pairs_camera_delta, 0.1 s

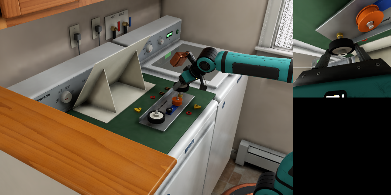R 166 -57 1419, -41 44 80, -77 30 -56, 74. Camera 743, 3 -86 -51

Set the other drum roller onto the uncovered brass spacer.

position x=+0 y=+3 z=+2 grip=-10
